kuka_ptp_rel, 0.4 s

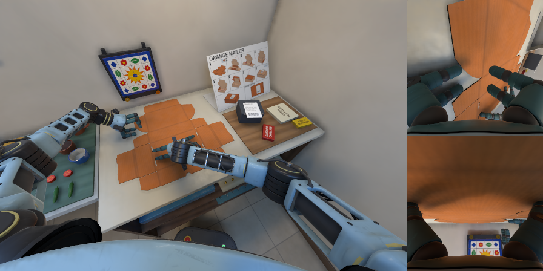R joints 53 -6 -87 75 19 -60 -33, 477 198 10, 55 37 -75, -56 83 0, 112, tips 18 -95 113, 19 95 112, -19 95 113, -19 -94 113. L joints 52 57 -63 47 126 -66 91, 557 412 17, 33 -60 -73, 39 -62 69, 39, tips 19 28 112, 19 -27 112, -19 -28 112, -19 28 113. Torso joints 734. Base. Head 8 52. Camera 125 11 577, 61 9 -79, 14 -99 0

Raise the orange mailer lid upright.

R: PTP_REL {A1 0.02, A2 -0.05, A3 0.05, A4 -0.27, A5 0.16, A6 0.20, A7 -0.16}
L: PTP_REL {A1 0.83, A2 -1.13, A3 -0.24, A4 -0.39, A5 -0.91, A6 0.29, A7 1.06}
L: GRIP(40.1)
L: SET_index({index_x 0.0, index_y -1.2, index_z 0.1})
SET_base({forward 0.0, left 0.0, turn_left 0.04})
